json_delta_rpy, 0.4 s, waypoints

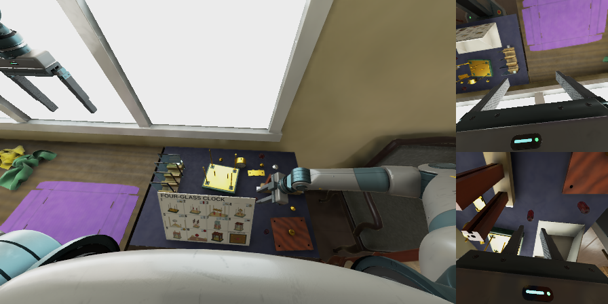R 403 -134 884, 3 45 -89, -100 7 0, 45. L 511 553 1307, 0 0 -100, 0 100 0, 128. Base. Camera 128 6 1636, 58 4 -81, 7 -100 0

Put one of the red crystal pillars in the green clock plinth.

{"right": {"position": {"x": 8.4, "y": 6.5, "z": -9.9}, "rotation": {"roll": -22.4, "pitch": 1.5, "yaw": 6.4}}, "left": {"position": {"x": -0.5, "y": 0.4, "z": 0.0}, "rotation": {"roll": 0.0, "pitch": -0.1, "yaw": 0.0}}, "base": {"forward": 0.1, "left": 0.1, "turn_left": 0.0}}
